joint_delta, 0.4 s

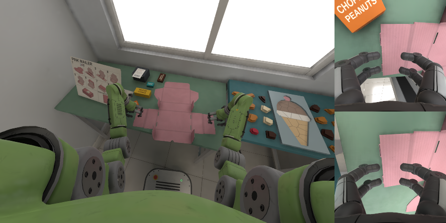R joints 18 0 39 66 140 140 22, 499 -276 834, 0 24 -97, 0 97 24, 39, tips 18 -28 131, 18 28 130, -18 28 130, -18 -28 131. L joints 18 2 34 70 138 143 -160, 499 273 836, 0 -24 -97, 0 -97 24, 40, tips 18 28 131, 18 -28 131, -18 -28 131, -18 28 131. Torso joints 724. Base. Head 6 58. Camera 102 7 1557, 53 6 -85, 11 -99 0

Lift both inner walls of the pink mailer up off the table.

R491512446505549429555501t500500500i500500500m500500500r500500500 L490514442500558416560499t500500500i500500500m500500500r500500500 B500500500
